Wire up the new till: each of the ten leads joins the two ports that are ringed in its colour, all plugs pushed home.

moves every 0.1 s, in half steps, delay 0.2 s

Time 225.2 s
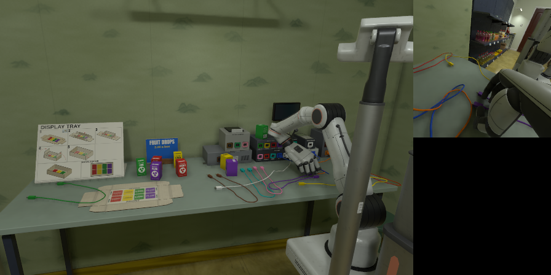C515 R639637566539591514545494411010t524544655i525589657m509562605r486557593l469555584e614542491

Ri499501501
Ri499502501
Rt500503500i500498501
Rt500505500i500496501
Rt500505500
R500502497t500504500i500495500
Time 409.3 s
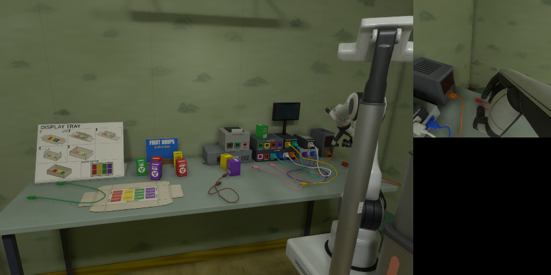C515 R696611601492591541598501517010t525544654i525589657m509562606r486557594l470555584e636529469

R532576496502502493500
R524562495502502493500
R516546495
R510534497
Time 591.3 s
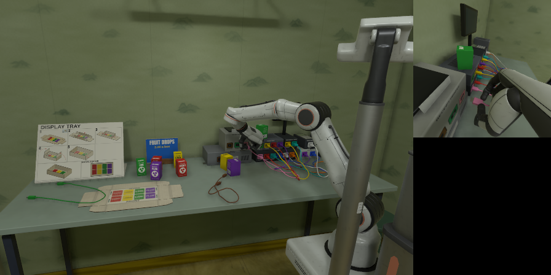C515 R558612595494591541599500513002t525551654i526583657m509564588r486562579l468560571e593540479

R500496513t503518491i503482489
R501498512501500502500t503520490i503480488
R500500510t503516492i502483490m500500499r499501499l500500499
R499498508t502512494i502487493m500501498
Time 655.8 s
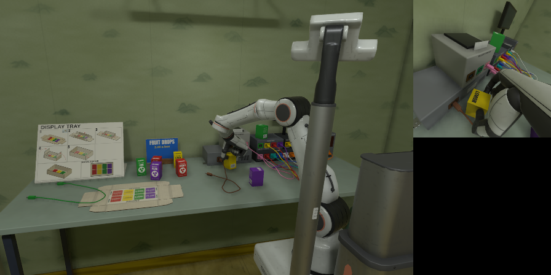C515 R531625586485595527586500550024t524537655i523600656m509564589r486560580l469559572e570533465

R503500498501500502500
hold
hold
R502502496t500503499i500497499
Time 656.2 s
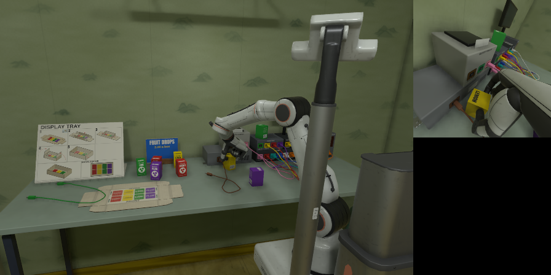C515 R531627586484595527586500551024t524537654i523600656m509564589r486560580l469559572e570533466

R504502495t500500501i500499500
Rt500499500i500501500
Rt500498500i500501502
R502496496t499498500i499502504
R503488498t499497502i499503506
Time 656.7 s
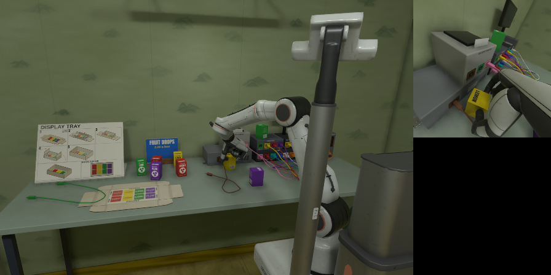C515 R531627586484595527586500551026t524535655i523601656m509564589r486560580l469559572e570533465

R502474499
R502462499t499497503i500500501m500499505r500499502l501498503
R502450499t499498502i500499498m500499508r500499505l500499505
R502446499m500499508r500499505l501496506
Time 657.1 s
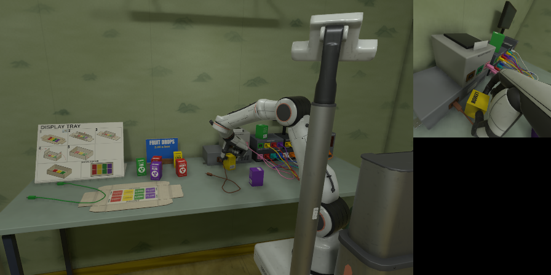C515 R532624586484595527586500551031t523532656i522605662m509564589r486560580l469559572e570533465

R503458498t500499501m500500509r500498509l501498507
R502472499m500500508l500500505
R502486499t500499500m500500506r500499507l501500505
Rm500499503r500500503
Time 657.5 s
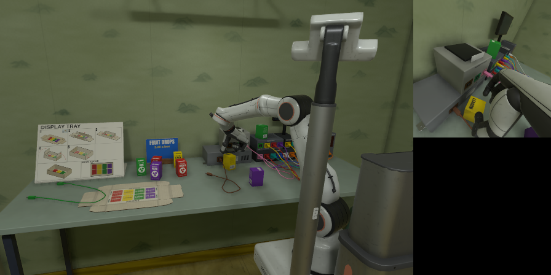C515 R532614586484595527586500550031t522531659i522604660m509562600r486558588l470555580e572532463

Rr500500502l501500502
Rm500500501l500500501
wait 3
R503496498
hold
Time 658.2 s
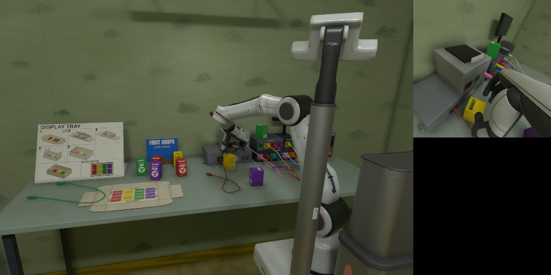C515 R531613586484595527586500551032t522530658i522604660m509562605r486557593l470556584e572531463

hold
hold
R513496478500506500500t499495509i499505510
R526492455500510500500t499493514i499504513
R539488433500512500500t499494513
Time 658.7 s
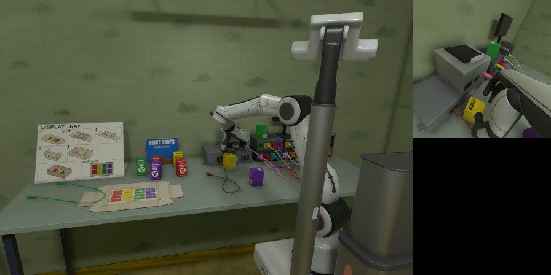C515 R532613585484595527587500550032t522530659i522604661m509562605r486557593l470556584e572531462

R548488421500516500500t500497507i500503506
R550490414500518500500t500498502i500503502
R549492412498518501500t500498501
R549498410497518500500
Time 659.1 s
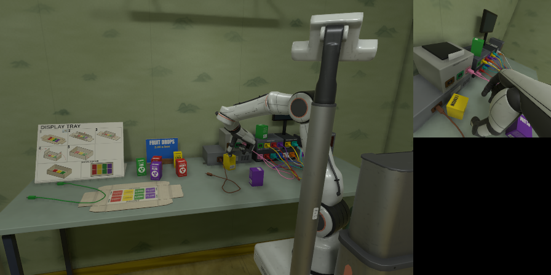C515 R539611573486595530591500542042t521522673i521609674m509562605r486557593l470556584e577527453

R548502411496518498500t500502499
R545506413496518498500t500502499
R543508417497518500500
R537508429499516498500t499499500
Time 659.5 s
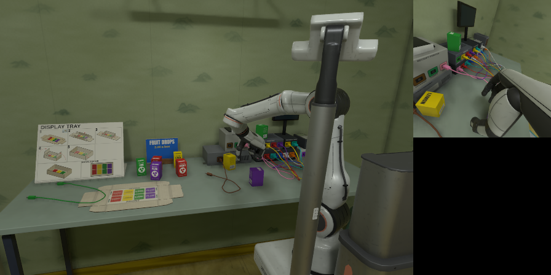C515 R551611552491594531596500528043t521522674i521611675m509562605r486557593l470556584e586523439

R531508441497514500500t498499500
R522506456497510500500
R516504468496506498500t500499500
R509500483
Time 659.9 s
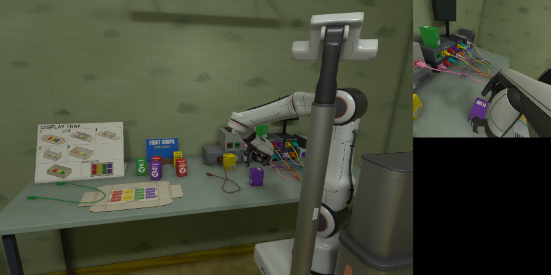C515 R558612537494594533598500518043t520522673i521611675m509562605r486557593l470556584e593522430

R504500495499502498500
hold
hold
hold
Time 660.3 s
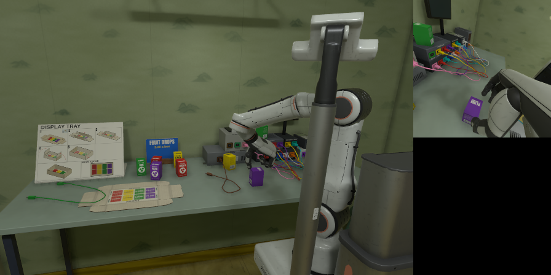C515 R560613534495595532599499516044t520521673i521611675m509562605r486557593l470556584e595523428

hold
hold
hold
R500500500
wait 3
R502516506498498501500
R500534513498496501500
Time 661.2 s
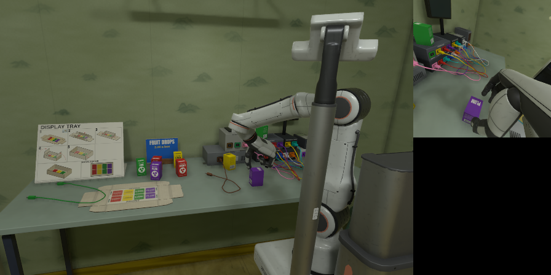C515 R560613534496595532599499516044t520521673i521611675m509562605r486557593l470556584e595523428

R500546510500496500500
R501546502
R502538499
R502528499
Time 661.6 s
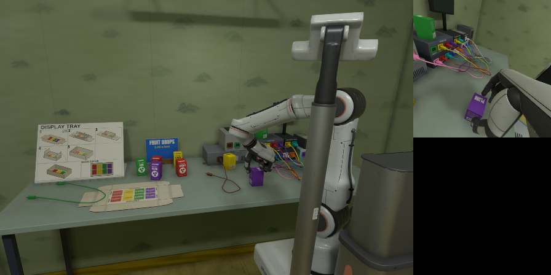C515 R560621536495595531598500518044t520521673i521611675m509562605r486557593l470556584e593522431

R502514499
hold
hold
hold
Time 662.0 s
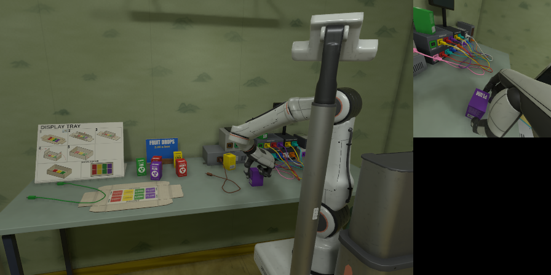C515 R560626536495595531598500518044t520521673i521611675m509562605r486557593l470556584e591523433

Rt501502498i500495491
Rt501504493
Ri500496491
Rt500505490i501496491
Rt501505490i502496491
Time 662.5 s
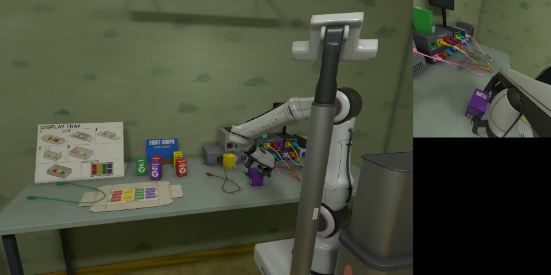C515 R560626536495595531598500518038t522525669i521606666m509562605r486557593l470556584e591523433

Rt501505490i501497496
Rt500502501i500499502
Rt499502504i500496502m500500497r500500498l501500498
Rt500505504i501492500m500499495r500500496l501501496
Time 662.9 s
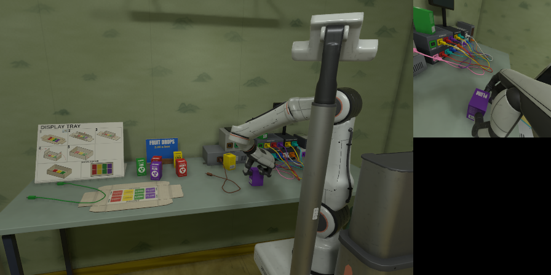C515 R560626536495595531598500518032t522529658i523604659m509562605r486557593l470556584e591523433

Rt501507501r500500496
Rt501508497i501494497m500500495r500500496l501501496
Rm500500495r500500496l501501497
Rr500500496l501501497
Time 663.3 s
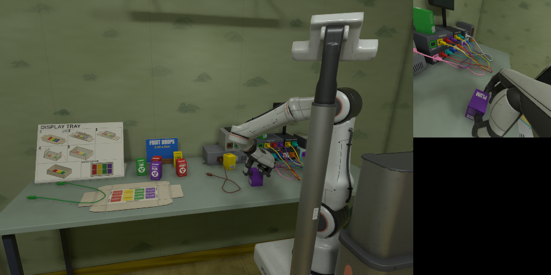C515 R560626536495595531598500518032t522528663i523602661m509561601r486557590l470556581e591523433

Rm500500496r499501496l500501497
Rm500500496r499501496l500500497
Rm500500496r500501496l500501497
Rm500501496r500501497l500501497
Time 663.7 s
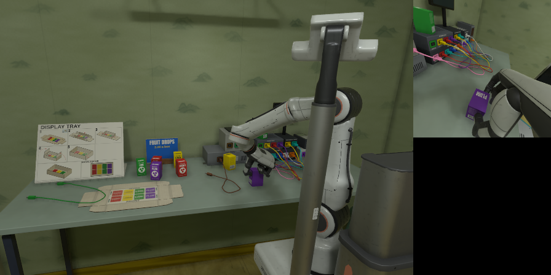C515 R560626536495595531598500518032t521529661i523602659m509562595r486557585l470558576e591523433

hold
Rm500502498r499502498l500501498
hold
hold
R493482508t502507499m500501499r500502499
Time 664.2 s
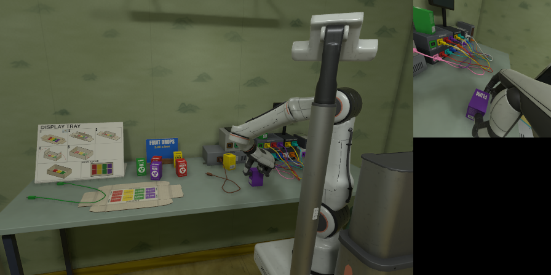C515 R560626536495595531598500518033t521529661i523602659m509563590r486559580l469559573e591523433

R486466518
R471472535500502500500
R456490548500506500500
R448498554500506500500
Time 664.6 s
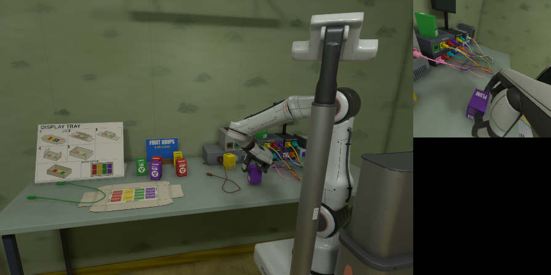C515 R557621538495595531598500518033t522529662i523602659m509564589r486561579l469560572e591523433

R450498556501504502500
R450498556501504502500
R450498556501504502500
R450498553501504502500
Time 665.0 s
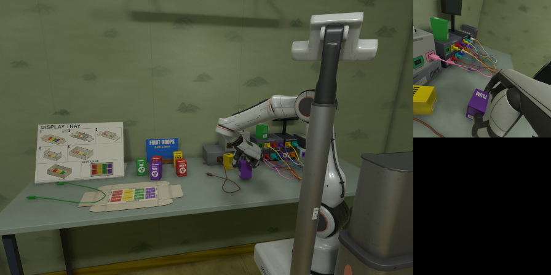C515 R546621550496595531599499513033t522529662i523602659m509564589r486561579l469560572e580525445

R455500550501504502500
R465510539
R477520525
R488524511504500502500
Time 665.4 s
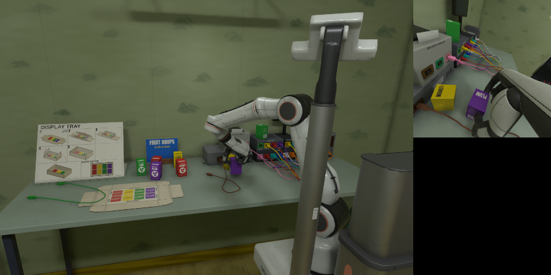C515 R537622561498595531600499510033t522529662i523602659m509564589r486561579l469560572e570530458

R498518501
R503508498501500502500
R503502498
hold
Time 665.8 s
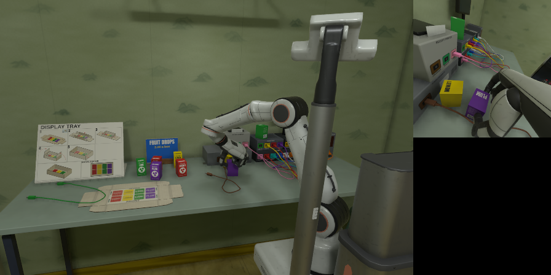C515 R533626564497595532600500509033t523529662i523602659m509564589r486561579l469560572e566533462

hold
R503504498t500504499i500497499
R505504496t500501500i500500501
R505504496t498499502i499501502
Rt497499504i499502504
R503498498t499498505i499502505
R502488499t498498506i499502506
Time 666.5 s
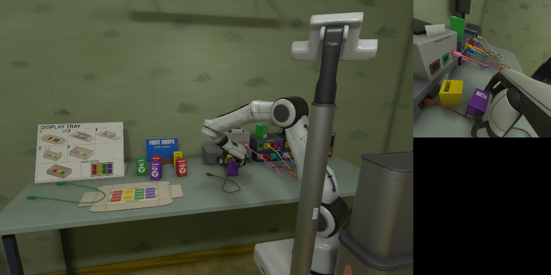C515 R533627564497595532600500509035t523528661i523603659m509564589r486561579l469560572e566533462

R502474499t501498504
R502462499t501500500i500502503m500498507r500499502l500499502
R503452498m500499508r500497509l501497508
R503448498m500499508r500498506l501498505
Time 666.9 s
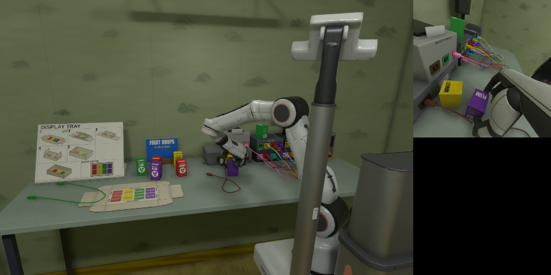C515 R533626564497595532600500509039t520525668i521606666m509564589r486561579l469560572e566532461

R502456499m500500508r500499504l501498508
R502472499t499500500m500499507r500498505l501499506
Rm500499506r500497505
Rr500498504
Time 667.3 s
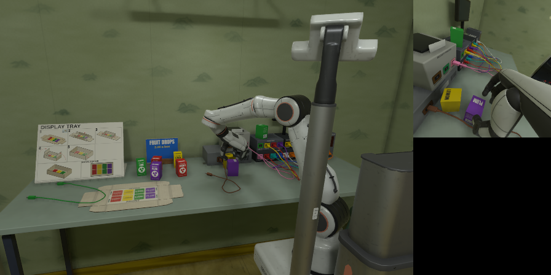C515 R533616564497595532600500509038t522525667i521607668m509563597r486558586l469557578e568531459

Rm500500502r500500503l500500501
hold
Rr500501502
B500505500
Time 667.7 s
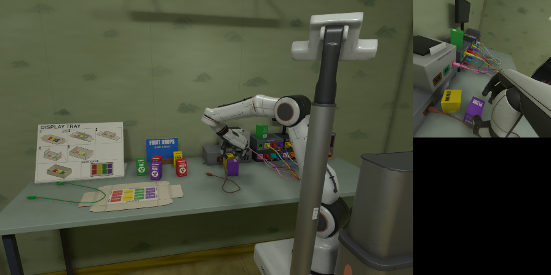C515 R533614564497595532600500509038t521525667i521607668m509562604r486556591l470556584e568531459

B500515500
B500527500
B500537500
B500545500
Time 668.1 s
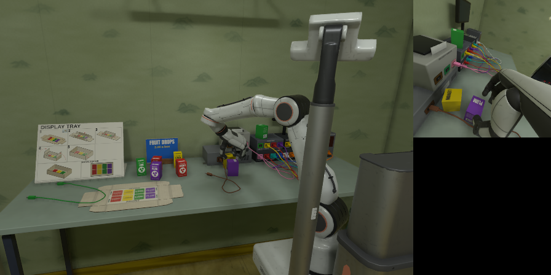C515 R531614564497595531600500509038t521525667i521607668m509562605r486557594l470556584e566531459

B500552500
B500559500
B500563500
B500566501
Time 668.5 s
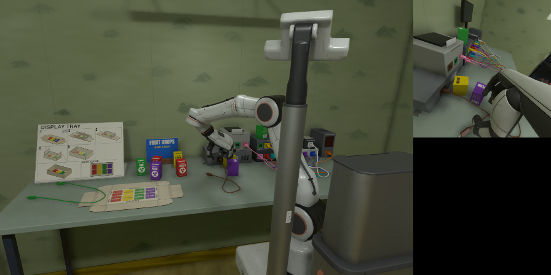C515 R515614560497595531600500509038t521525667i521607668m509562605r486557594l470556584e547531455

B500567501
B500566500
B500563500
R504496499 B500559500
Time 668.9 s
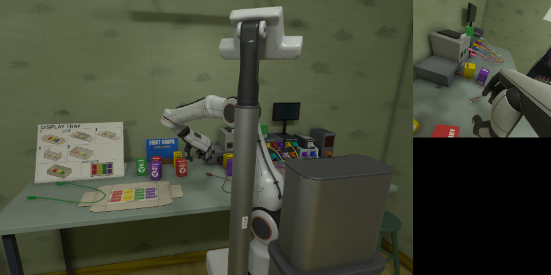C515 R488614554497595532600500509038t521525667i521607668m509562605r486557594l470556584e519531449

B500553500
B500545500
R504498499500500500500 B500537500
B500527500
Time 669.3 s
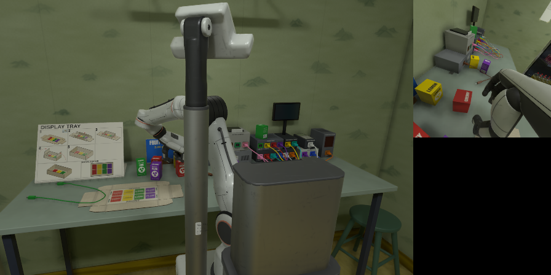C515 R458614548497595532600500509038t521525667i521607668m509562605r486557594l470556584e494531443

B500516500
B500507500
hold
hold
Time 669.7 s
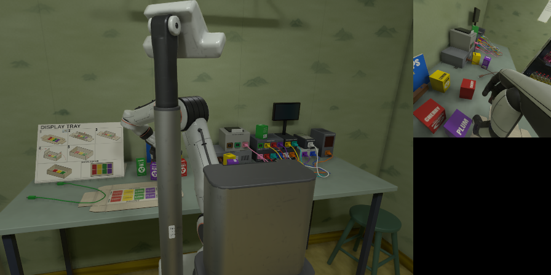C515 R446614546498595532600499509038t521525667i521607668m509562605r486557594l470556584e482531441

hold
hold
R482498489500494500500t501503495i501497494
R459496479501486502500t502509487i502492488
